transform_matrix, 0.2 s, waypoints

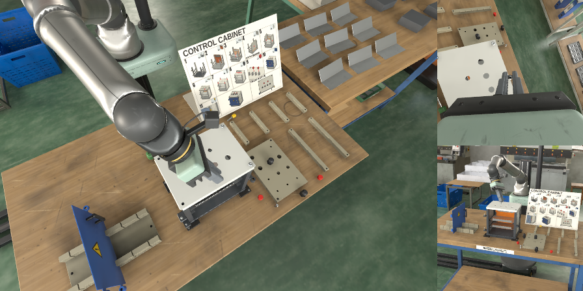R 787 12 281, 39 41 -83, 92 -27 30, 9. Base. Camera 935 -81 750, -40 26 -88, 52 86 2
matrix: 0.100 0.916 0.388 0.787 0.873 -0.268 0.408 0.012 0.478 0.298 -0.826 0.281; gripper: 0.009
base: 0.000 0.000 0.000

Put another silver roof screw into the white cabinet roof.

matrix: 0.111 0.915 0.387 0.788 0.871 -0.277 0.406 -0.038 0.479 0.292 -0.828 0.273; gripper: 0.000
